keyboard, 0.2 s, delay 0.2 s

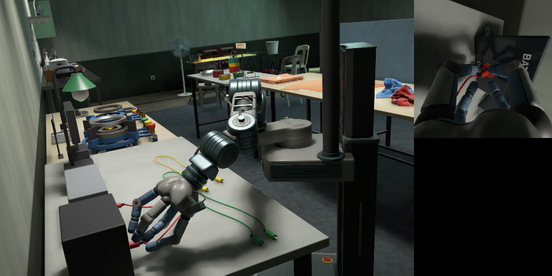R -187 437 739, -72 62 -31, -68 -56 48, 37, tips 0 -28 158, 28 0 158, 0 28 157, -28 0 157. Base. Camera 502, -3 29 96, 100 10 0

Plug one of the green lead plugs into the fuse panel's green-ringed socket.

> d14 r8 w5 i1 q3 l2 x1
